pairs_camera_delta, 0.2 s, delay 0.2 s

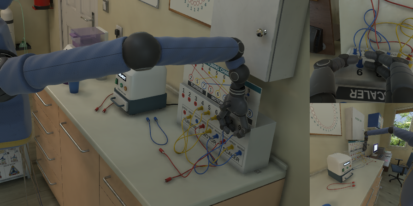R 313 123 1711, 0 88 47, -56 -39 73, 13, tips 0 -18 159, 15 17 160, -15 18 160. Base. Camera 1909, 5 -90 -44

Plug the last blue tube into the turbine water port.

position x=-29 y=-28 z=-1 rotation rx=+0.4 ry=-3.0 rz=-1.0 grip=+11 thumb thumb_x=+0 thumb_y=-6 thumb_z=+0 index index_x=+0 index_y=+6 index_z=+0 middle middle_x=+0 middle_y=+5 middle_z=+0 | base forward=+0 left=+0 turn_left=+0.0
